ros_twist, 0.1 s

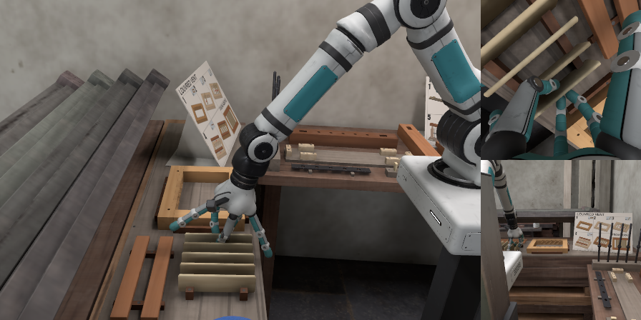R 628 73 856, 30 0 -96, 0 -100 0, 17, tips 0 -17 147, 112 -36 130, 10 14 147, -10 14 147, -112 -36 130. Camera 619 901 1446, -3 -90 -43, -100 2 4

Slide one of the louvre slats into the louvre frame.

twist: {linear: {x: 0.000, y: 0.000, z: 0.000}, angular: {x: 0.00, y: 0.00, z: 0.00}}
gripper: {position: 0.011}
thumb: {thumb_x: 0.000, thumb_y: 0.030, thumb_z: 0.000}
index: {index_x: 0.000, index_y: 0.000, index_z: 0.000}
middle: {middle_x: -0.020, middle_y: -0.030, middle_z: 0.000}
ring: {ring_x: 0.020, ring_y: -0.030, ring_z: 0.000}
little: {little_x: 0.000, little_y: 0.000, little_z: 0.000}
